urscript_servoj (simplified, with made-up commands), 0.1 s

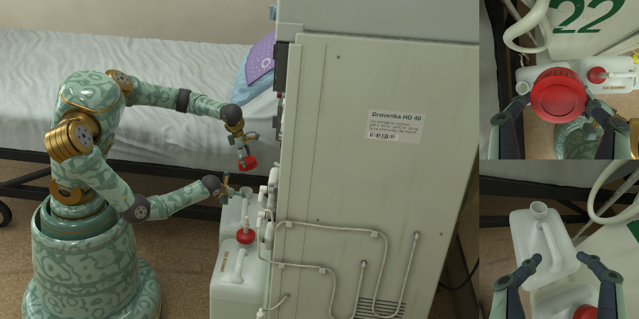R joints 45 -4 -47 70 34 -46 43, 487 159 364, 38 66 -65, 92 -21 33, 38, tips 0 -24 97, 0 24 97. L joints 70 46 -53 101 56 -89 128, 513 190 487, 31 -3 -95, -9 -100 0, 50, tips 0 30 96, 0 -31 97. Torso joints 103. Camera 701 -1324 1441, -12 84 -53, 99 15 3
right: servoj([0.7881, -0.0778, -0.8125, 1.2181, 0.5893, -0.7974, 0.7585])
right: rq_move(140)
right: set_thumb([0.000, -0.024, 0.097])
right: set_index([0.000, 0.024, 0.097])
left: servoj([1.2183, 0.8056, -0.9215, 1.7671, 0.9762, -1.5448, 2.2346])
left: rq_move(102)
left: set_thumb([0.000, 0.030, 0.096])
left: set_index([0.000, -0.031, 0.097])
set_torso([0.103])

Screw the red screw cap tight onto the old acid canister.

right: servoj([0.8577, -0.1011, -0.8987, 1.1456, 0.5347, -0.8162, 0.6585])
right: rq_move(139)
right: set_thumb([0.000, -0.025, 0.096])
left: rq_move(148)
left: set_thumb([0.000, -0.012, 0.074])
left: set_index([0.000, 0.022, 0.055])
